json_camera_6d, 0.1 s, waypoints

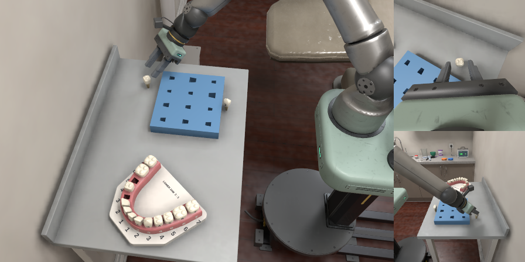R -144 -202 1146, -63 66 42, -44 -74 51, 41. Base. Camera 904, 0 -57 -82
{"arm": {"position": [-0.144, -0.202, 1.146], "rotation": [-0.646, -0.140, -0.751, -0.436, -0.739, 0.513], "gripper": 0.041}, "base": [0.000, 0.000, 0.000]}

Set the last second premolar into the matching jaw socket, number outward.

{"arm": {"position": [-0.145, -0.201, 1.146], "rotation": [-0.648, -0.140, -0.748, -0.432, -0.742, 0.512], "gripper": 0.041}, "base": [0.000, 0.000, 0.000]}
